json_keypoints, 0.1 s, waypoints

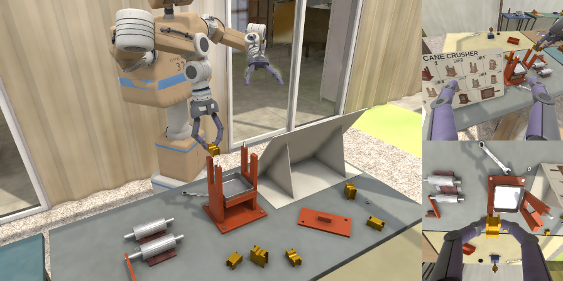R 345 -323 296, 20 -13 -97, 58 82 0, 19, tips 0 -17 145, 0 18 146. L 389 77 379, 50 -71 -50, -78 -62 11, 126, tips 0 75 146, 0 -74 147. Base. Camera 762 -1078 788, -42 77 -49, 89 46 -5
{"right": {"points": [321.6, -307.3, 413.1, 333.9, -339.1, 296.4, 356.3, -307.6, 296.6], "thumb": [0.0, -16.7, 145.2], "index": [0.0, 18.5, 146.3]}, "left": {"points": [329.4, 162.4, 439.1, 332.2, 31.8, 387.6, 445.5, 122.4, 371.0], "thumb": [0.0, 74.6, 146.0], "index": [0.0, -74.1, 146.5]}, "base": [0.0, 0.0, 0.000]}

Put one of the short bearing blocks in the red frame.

{"right": {"points": [328.2, -321.1, 414.2, 345.3, -348.0, 297.8, 359.4, -328.2, 297.9], "thumb": [0.0, 13.7, 127.1], "index": [0.0, -27.5, 116.2]}, "left": {"points": [329.2, 162.5, 439.0, 332.1, 31.8, 387.5, 445.5, 122.5, 371.0]}, "base": [-0.2, -0.4, 0.000]}
